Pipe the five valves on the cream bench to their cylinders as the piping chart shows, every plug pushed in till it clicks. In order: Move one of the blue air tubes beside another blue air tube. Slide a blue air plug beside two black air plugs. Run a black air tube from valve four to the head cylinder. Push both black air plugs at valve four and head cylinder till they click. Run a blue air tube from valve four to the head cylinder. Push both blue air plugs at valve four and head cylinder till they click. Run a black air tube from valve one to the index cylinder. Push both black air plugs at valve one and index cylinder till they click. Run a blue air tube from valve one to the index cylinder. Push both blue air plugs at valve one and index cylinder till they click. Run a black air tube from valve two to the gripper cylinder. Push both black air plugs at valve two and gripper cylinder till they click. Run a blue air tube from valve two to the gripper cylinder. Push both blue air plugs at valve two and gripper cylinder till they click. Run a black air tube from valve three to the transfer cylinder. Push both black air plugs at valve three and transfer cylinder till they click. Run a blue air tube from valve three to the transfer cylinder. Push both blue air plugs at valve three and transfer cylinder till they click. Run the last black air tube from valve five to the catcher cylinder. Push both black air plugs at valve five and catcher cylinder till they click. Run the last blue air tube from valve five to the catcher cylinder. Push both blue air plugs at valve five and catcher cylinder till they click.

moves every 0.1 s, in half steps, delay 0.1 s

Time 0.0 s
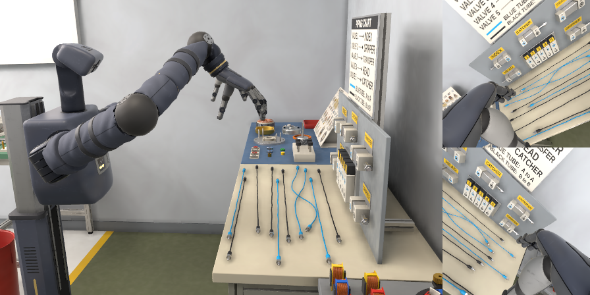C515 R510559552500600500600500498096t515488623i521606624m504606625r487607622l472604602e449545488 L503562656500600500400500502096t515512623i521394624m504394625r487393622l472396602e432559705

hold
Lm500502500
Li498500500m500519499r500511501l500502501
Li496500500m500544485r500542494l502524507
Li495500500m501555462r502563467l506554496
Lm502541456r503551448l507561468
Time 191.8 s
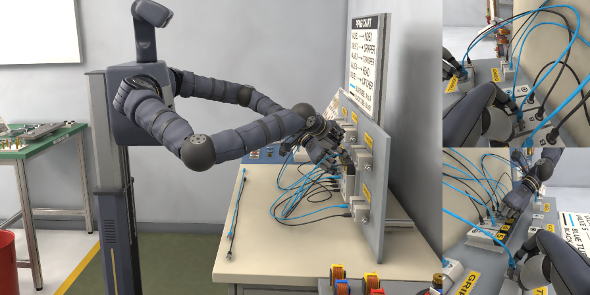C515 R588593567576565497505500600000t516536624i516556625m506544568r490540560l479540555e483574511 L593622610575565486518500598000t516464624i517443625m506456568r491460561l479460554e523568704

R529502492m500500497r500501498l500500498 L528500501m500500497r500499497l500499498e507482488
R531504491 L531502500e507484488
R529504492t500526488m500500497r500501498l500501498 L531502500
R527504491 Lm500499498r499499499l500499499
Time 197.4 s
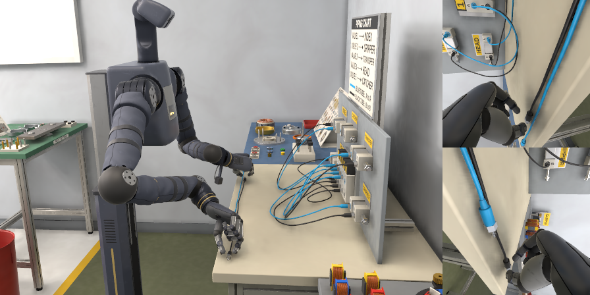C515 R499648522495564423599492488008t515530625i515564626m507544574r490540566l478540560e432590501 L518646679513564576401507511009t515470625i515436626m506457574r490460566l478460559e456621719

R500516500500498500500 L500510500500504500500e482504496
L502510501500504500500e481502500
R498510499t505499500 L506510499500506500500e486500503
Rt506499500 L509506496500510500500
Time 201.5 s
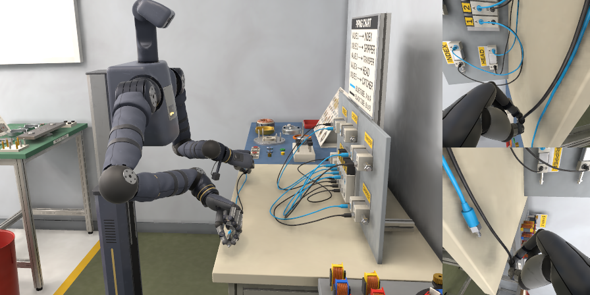C515 R499641525496564423599492489001t513536624i516558626m507545565r490542557l478541552e432590500 L520641676522564574403507522002t509469626i517448626m506456565r490458558l478459552e451623717

L513538510
L511542509
L502536504
L500522500
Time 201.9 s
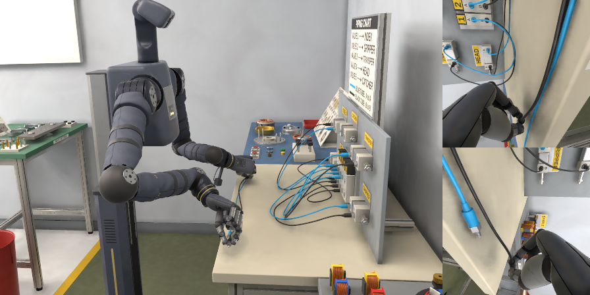C515 R499641525496564423599493489001t513536624i516558626m507545565r490542557l478541552e432590500 L522648678521564574403507522002t509469626i517448626m506456565r490458558l478459552e450623718

L499508497498500499500
Lt507482496i502510497
L500502500t508481496i502511496r500500499
L500500500t508479495i502513495m500500499
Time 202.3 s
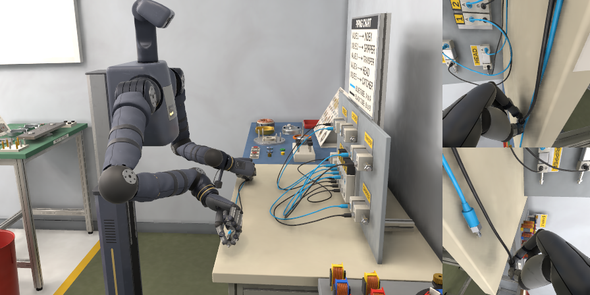C515 R499641525496564423599492489001t513536624i516558626m507545565r490542557l478541552e432590500 L522650678522564574403508522001t509468626i517448626m506455565r490458558l478459552e449623718

Lm500500498r500499498l500500499
L502502501
hold
hold
Lt506485496i502512496m500500501r500500501l500500501
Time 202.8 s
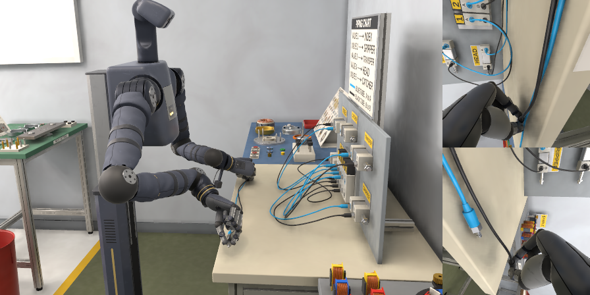C515 R499641525496564423599492489001t513536624i516558626m507545565r490542557l478541552e432590500 L522650677522564574403508522000t509466626i516446626m506455563r490457556l478459551e449623718

R502500501 Lt506493498i500502499m500501506r500502504l501502503
Rt500509498l501500501 Lt506501499i499491500m500499508r500502508l501503505
Lt506503499i499489500m500500509r500501504l501501504
Lt506504499i499492498m500500505r500500502l500500503
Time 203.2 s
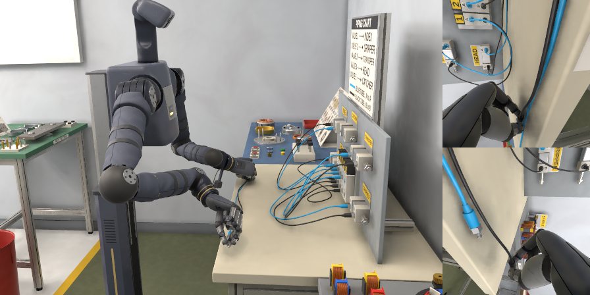C515 R499641525496564423599492489001t512536624i516558626m507545565r490542557l478541552e432590500 L522650678522564574403508522003t510467625i516441626m506456570r490459562l479461555e449623718

Lt506504500m500501503r500500502l500500502
Lt507504500i500500499
Lr500500502l500500502
L498492499t507503501i500501501r500500502
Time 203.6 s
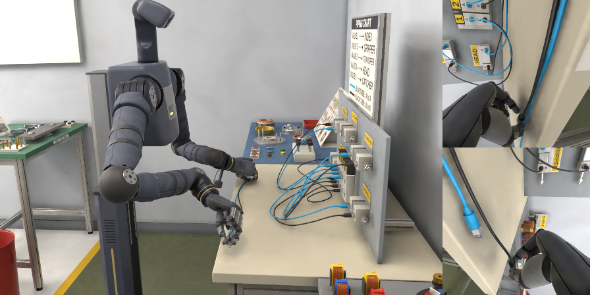C515 R499641525496564423599492489000t512536625i516558626m507545565r490542558l479541553e432590500 L522650678522564574403508522008t512469623i515436625m506456574r490459564l478461558e450623718

L498480499t508503501l501500502
L500470500r500501501
L500464500t501500500
L500472500t496498500
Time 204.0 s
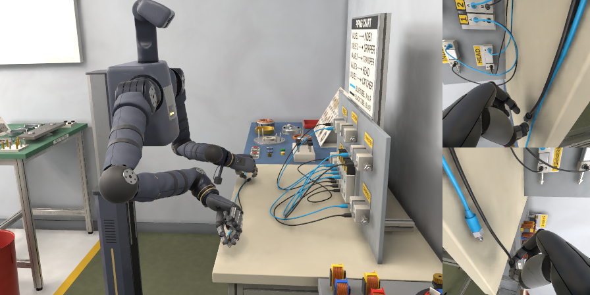C515 R499641525496564423599492489000t512536625i516558626m507545565r490542558l479541553e432590500 L522645678522564574403508522011t520472624i515437626m506456574r490460566l479461560e450623718

hold
hold
Rt503509498
Lt499500500
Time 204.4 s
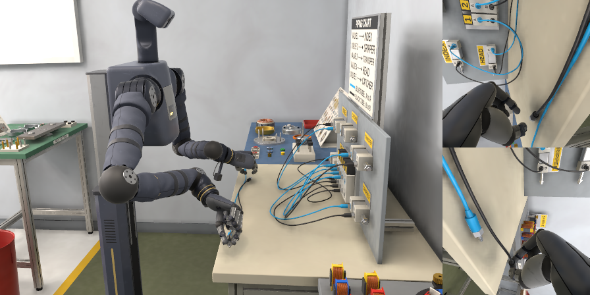C515 R499641525496564423599492489000t512536625i516558626m507545565r490542558l479541553e432590500 L522643678522564574403508522009t516470624i515437626m506456574r490460566l479461560e451623718

L499508502500508500500
L498518503500520500500
L497524505500526500500
L497522505500526500500
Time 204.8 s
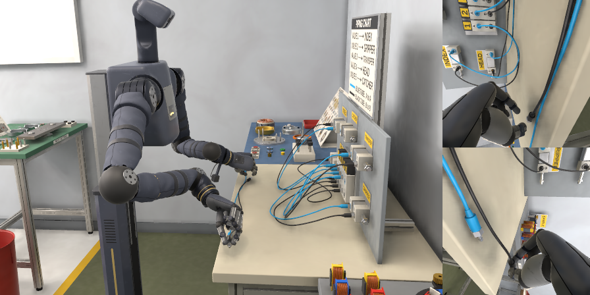C515 R499641525496564423599493489000t513536625i516559626m507545565r490542558l479541553e432590500 L522645678528564572405507531009t515470624i515437626m506456574r490460566l479461560e450621721

L499520502500522500500
L503516499500516500500
L506510499500512500500
L507504497500510500500
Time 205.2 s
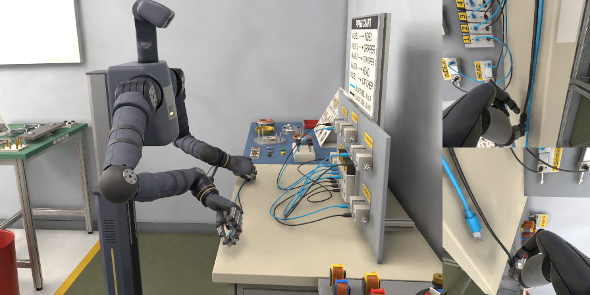C515 R499641525496564423599492489000t513536625i516559626m507545565r490542558l479541553e432590500 L523649678538564567411507544009t515470624i515437626m506456574r490460566l479461560e448616729

L506506499500506500500t501499500
L504508500
L498510503
L492508505t504499500
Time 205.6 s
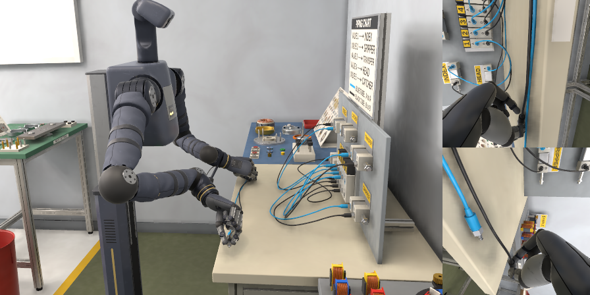C515 R499641525496564423599492489000t513536625i516559626m507545565r490542558l479541553e432590500 L523649677541564566412507547009t512471624i515437626m506456574r490460566l479461560e449615730

L494510506
L498512503t506501501
Rt501509497 L501512503t507502501
Lt508502502
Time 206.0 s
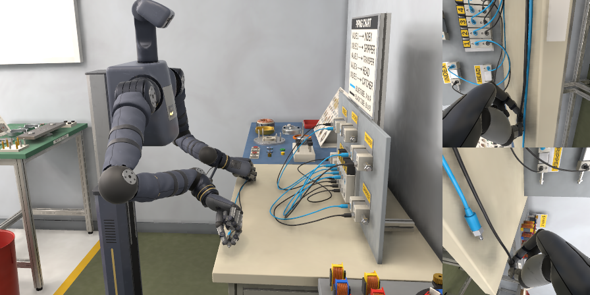C515 R499641525496564423599492489000t513536625i516559626m507545565r490542558l479541553e432590500 L522650678541563566412508547006t511467623i515437626m506456574r490460566l479461560e448615731

Lt509503501
Lt510503501
Lt511503501
L501506506t512503501
L501496506t513503501e508494510
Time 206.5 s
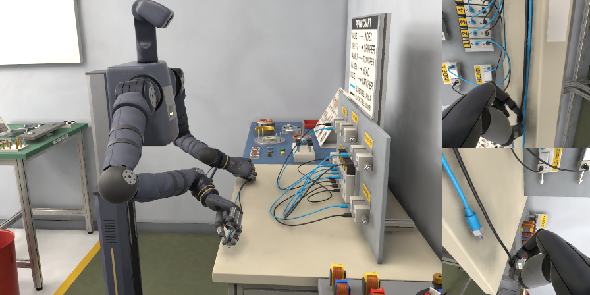C515 R499641525496564423599492489000t512536625i516559626m507545565r490542558l479541553e432590500 L523650677541563566412507547007t511468624i515437626m506456574r490460566l479461560e448615731

L507496504499504502500t513504501
L511500502499508502500
L510502499500510500500t509502501
L512506500498508499500
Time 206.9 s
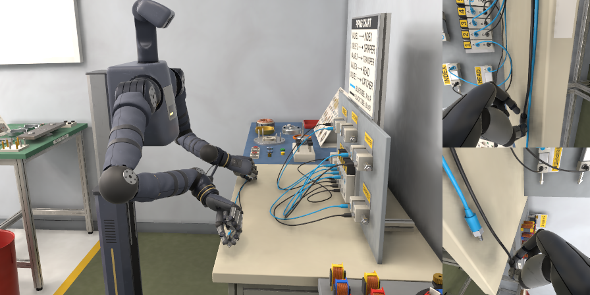C515 R499641525496564423599492489000t512536625i516559626m507545565r490542558l479541553e432590500 L524648678542564565414507550011t517472625i515437626m506456574r490460566l479461560e450614733

L508508502498506499500t506497500
L500510507t506495499
L498516508t505493499
L500522507t505493499
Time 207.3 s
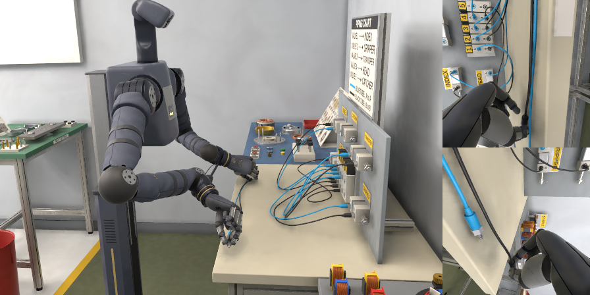C515 R499641525496564423599492489000t512536625i516559626m507545565r490542558l479541553e432590500 L525648677545563563416507554013t518475626i515437626m506456574r490460566l479461560e451613734

L501522506t506494499
Lt508494499
L506516506
hold
